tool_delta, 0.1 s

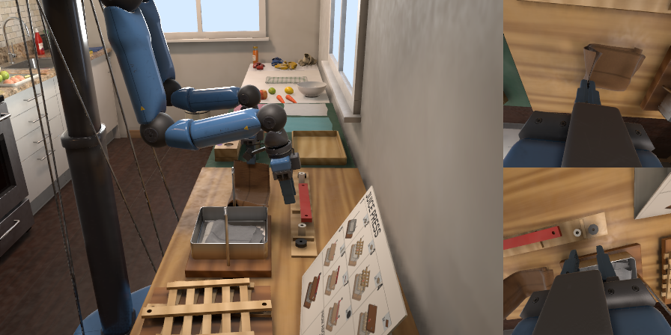R 89 552 1085, 21 98 -1, -12 2 -99, 35. L -16 586 1427, 0 100 1, -18 1 -98, 3. Base. Camera 709, -1 40 92, 100 3 0

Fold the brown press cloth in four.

R500500500 L500522500502500500498 B500500500
